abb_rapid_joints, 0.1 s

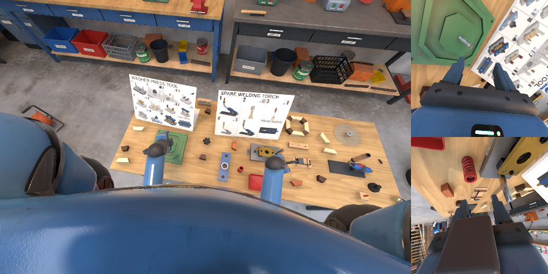R joints 9 -18 108 -32 -66 -116, 388 -372 114, 33 -54 -77, 90 44 7, 54. L joints 11 -24 116 0 -52 -80, 421 282 137, 63 12 -77, 71 31 63, 65. Torso joints 838. Base. Camera 91 10 923, 43 7 -90, 17 -99 0
T_ROB_R: MoveAbsJ [8.6,-18.4,107.8,-32.5,-65.6,-115.9], vmax, fine, tool0;
T_ROB_R: g_MoveTo 54.2;
T_ROB_L: MoveAbsJ [10.9,-24.0,115.7,-0.2,-51.8,-79.8], vmax, fine, tool0;
T_ROB_L: g_MoveTo 64.9;
Set_torso [838.4];
Set_base [0.0,0.0,0.0];

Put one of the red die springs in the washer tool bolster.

T_ROB_R: MoveAbsJ [7.6,-19.0,107.5,-33.7,-65.9,-119.3], vmax, fine, tool0;
Set_base [0.0,-0.1,0.0];
